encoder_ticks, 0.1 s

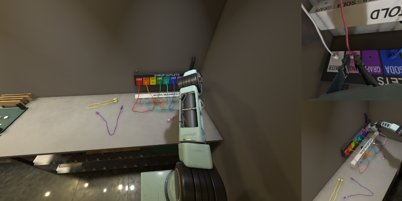R joints 9 70 -33 51 74 27 -73, 850 -301 183, 72 -16 -68, -1 97 -24, 14. Torso joints 416. Base. Head -4 44. Camera 1 130 756, 72 -5 -69, -7 -100 0
2151,2847,1675,2627,2888,2358,1222,14,416,0,0,2048,2003,2548

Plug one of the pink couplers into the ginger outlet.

2161,2875,1674,2574,2888,2352,1242,0,416,0,0,2048,2005,2550
